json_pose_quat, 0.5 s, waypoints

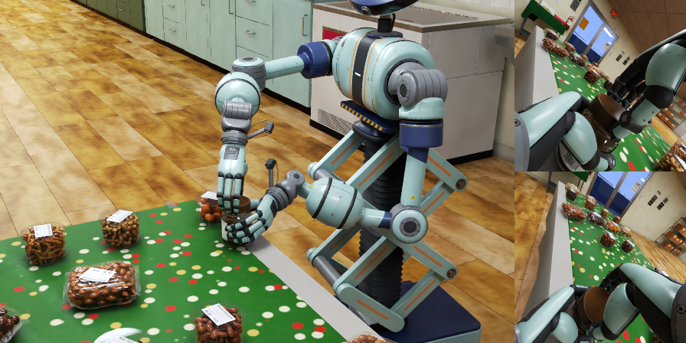R 548 235 105, 0 -1 -100, 46 89 -1, 61, tips 15 12 125, 21 88 125, 4 88 125, -12 82 122. L 570 238 48, 95 -9 -30, -9 -100 -1, 52, tips 15 -10 124, 21 -75 125, 5 -77 125, -13 -82 121. Camera 963 1655 770, -29 -88 -37, -95 31 0
{"right": {"position": [0.548, 0.235, 0.105], "rotation": [0.000, -0.235, -0.972, 0.004], "gripper": 0.061, "thumb": [0.015, 0.012, 0.125], "index": [0.021, 0.088, 0.125], "middle": [0.004, 0.088, 0.125], "ring": [-0.012, 0.082, 0.122]}, "left": {"position": [0.570, 0.238, 0.048], "rotation": [0.023, 0.807, -0.041, 0.589], "gripper": 0.052, "thumb": [0.015, -0.010, 0.124], "index": [0.021, -0.075, 0.125], "middle": [0.005, -0.077, 0.125], "ring": [-0.013, -0.082, 0.121]}}

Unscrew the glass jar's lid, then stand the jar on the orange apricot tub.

{"right": {"position": [0.548, 0.235, 0.106], "rotation": [0.002, 0.057, -0.998, 0.001], "gripper": 0.047, "thumb": [0.016, 0.019, 0.124], "index": [0.021, 0.084, 0.125], "middle": [0.004, 0.085, 0.125], "ring": [-0.012, 0.081, 0.122]}, "left": {"rotation": [0.022, 0.806, -0.042, 0.590], "gripper": 0.037, "thumb": [0.016, -0.049, 0.116], "index": [0.020, -0.049, 0.117], "middle": [0.005, -0.059, 0.119], "ring": [-0.012, -0.075, 0.121]}}
